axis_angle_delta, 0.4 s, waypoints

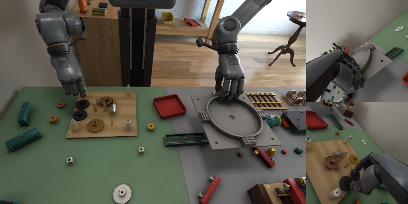R 416 -263 76, -1 0 -100, 94 34 -1, 10, tips 17 28 123, 25 65 125, 6 43 75, -13 40 67. L 519 226 124, 25 -1 -97, -97 7 -25, 20, tips 16 -26 123, 25 -62 125, 6 -62 124, -14 -67 121. Base. Camera 903 -113 510, -68 18 -71, 17 98 9

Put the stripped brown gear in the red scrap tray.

right position: -0.2 2.7 1.3; rotation: 0.00 0.00 -1.00 21.0; gripper: 1.0; thumb: 0.0 0.0 0.0; index: 0.0 0.0 0.0; middle: 0.0 0.0 0.0; ring: 0.0 0.0 0.0
left position: 0.0 0.0 0.1; rotation: 0.30 -0.95 0.08 0.6; gripper: 0.5; thumb: 0.5 -3.8 -1.6; index: -0.2 2.2 -1.0; middle: 0.0 1.4 -0.7; ring: 0.1 0.7 -0.2
base: 0.0 0.0 0.0
